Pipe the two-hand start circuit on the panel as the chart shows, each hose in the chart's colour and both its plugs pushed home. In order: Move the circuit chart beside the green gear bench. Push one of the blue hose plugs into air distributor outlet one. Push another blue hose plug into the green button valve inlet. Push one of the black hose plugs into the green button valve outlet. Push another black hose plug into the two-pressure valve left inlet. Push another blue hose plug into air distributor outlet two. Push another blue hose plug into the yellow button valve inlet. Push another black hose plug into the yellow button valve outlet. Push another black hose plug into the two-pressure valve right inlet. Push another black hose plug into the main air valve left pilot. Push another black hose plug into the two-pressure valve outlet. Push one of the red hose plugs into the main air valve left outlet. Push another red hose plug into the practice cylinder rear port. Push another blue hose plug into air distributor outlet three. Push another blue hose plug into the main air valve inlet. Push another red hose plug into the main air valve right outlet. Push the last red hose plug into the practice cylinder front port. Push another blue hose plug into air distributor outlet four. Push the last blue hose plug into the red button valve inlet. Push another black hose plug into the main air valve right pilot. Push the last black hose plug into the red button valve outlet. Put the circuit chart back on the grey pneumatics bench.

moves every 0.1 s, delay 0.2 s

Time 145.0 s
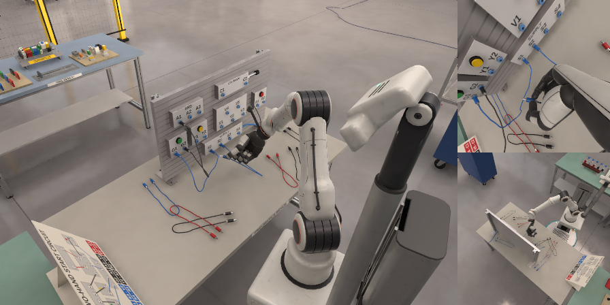C539 R500737532423543453500574567000t525551654i526577657m509564589r486561580l469560572e562625455

R482491502484518499500
R480492502484518499500
R479494503484518498500
R478495504486517499500
R477496505488515499500
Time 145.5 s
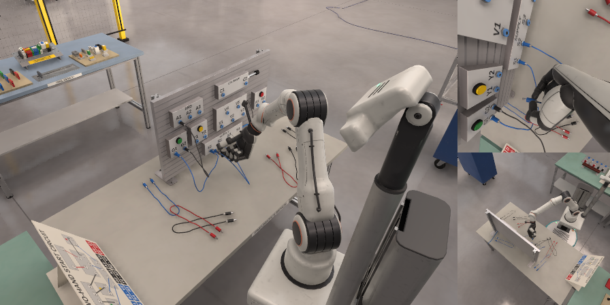C539 R488731535410534473524591535000t525551654i526577657m509564589r486561580l469560572e557623451

R478497508491510499500
R480499512496504500500
R484500514
R486499513
R490498509
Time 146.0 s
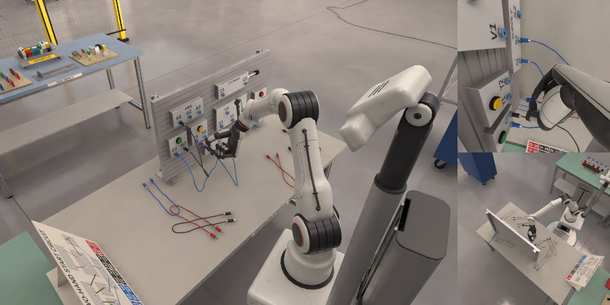C539 R477730540407532483529594518000t525551654i526577657m509564589r486561580l469560572e553625453

hold
Rt502510495i502492496
Rt501507497i501495498
Rt501506498i501496499
R500499499
